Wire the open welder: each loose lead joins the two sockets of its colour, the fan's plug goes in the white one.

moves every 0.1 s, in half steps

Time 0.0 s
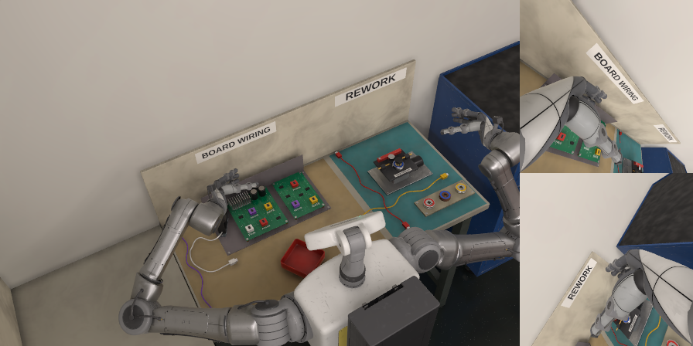C549 R610829576414524544550524583104t509490633i525612635m507613635r489613631e657894502 L445849547581516557558460429104t509510633i525388635m507387635r489387631e370871442

R498498496 L499498498
R498494496 L499494498
R501486497e500488500 L500486496e500490500
R501474497e500476500 L500476496e499478498
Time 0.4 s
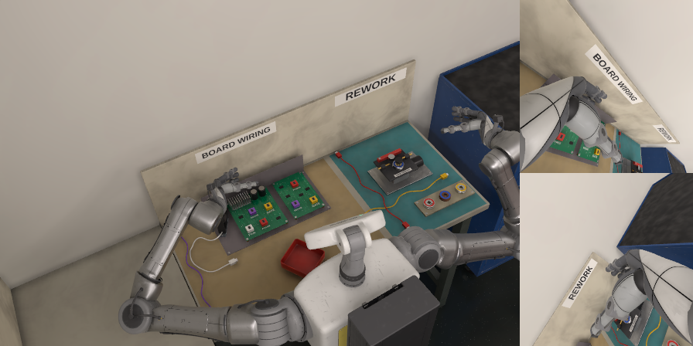C549 R610827576414524544550524583104t509490633i525612635m507613635r489613631e657893502 L446847547581516557558460429104t509510633i525388635m507387635r489387631e370870442

R500464496e500466500 L500466496e500466500
R498454496e502456504 L499456498e501460502
R499448498e502450504 L499448498e500456504
R499450498e501452502 L499450498e501456502
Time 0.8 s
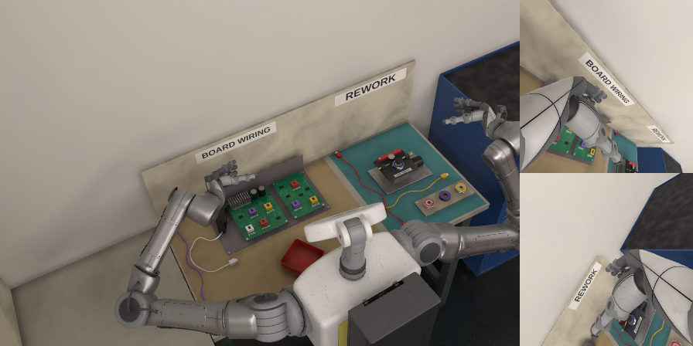C549 R610817576414524544550524583104t509490633i525612635m507613635r489613631e657884503 L445837547581516557558460429104t509510633i525388635m507387635r489387631e370861443

R500452496e501456502 L500452496e500456500
R500458496e500462500 L500458496e500460500
R500460496e500462500 L499460498e500462500
R499458498e500460500 L499460498e500462500
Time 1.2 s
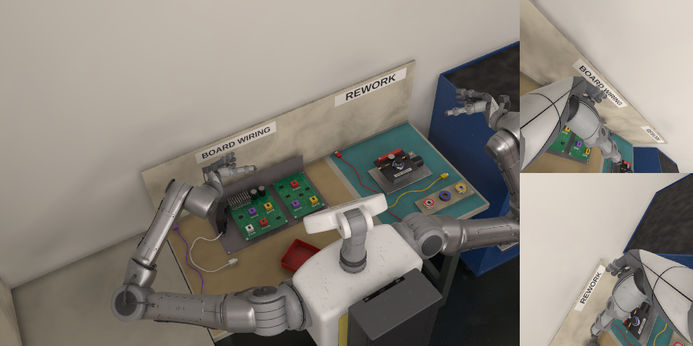C549 R610808576414524544550524583104t509490633i525612635m507613635r489613631e657875503 L445828547581516557558460429104t509510633i525388635m507387635r489387631e370852443

R499456498e500458500 L498456496e500460500
R500456496e500458500 L500456496e500460500
R500456496e500458500 L501458497e500460500
R498458496e500460500 L501460497e500460500
